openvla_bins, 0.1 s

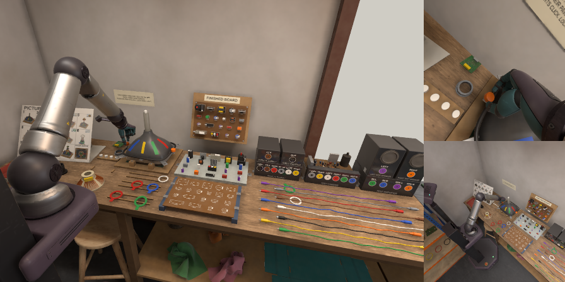R -491 0 1283, -3 89 46, 2 -46 89, 17, tips 16 25 124, 15 69 125, 7 45 64, -10 42 56, -22 41 51. Base. Camera 708, 3 -89 -46

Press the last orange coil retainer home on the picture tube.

129 131 124 128 128 128 45 128 128 128 128 128 128 128 128 129 128 127 131 127 129 127 128 128 128
